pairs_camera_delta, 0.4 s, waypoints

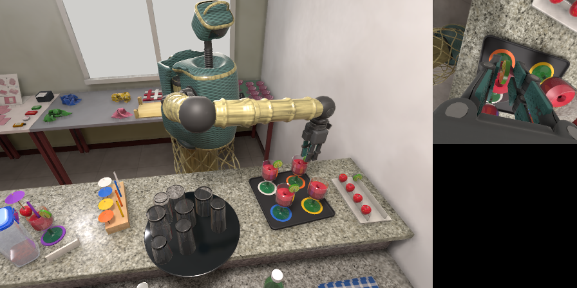R 400 47 1048, 2 79 61, 24 59 -77, 24. Base. Camera 1954, -2 -79 -61

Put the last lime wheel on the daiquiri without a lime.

position x=+8 y=-25 z=-20 rotation rx=-0.1 ry=+0.1 rz=+0.3 | base forward=+0 left=+0 turn_left=+0.0
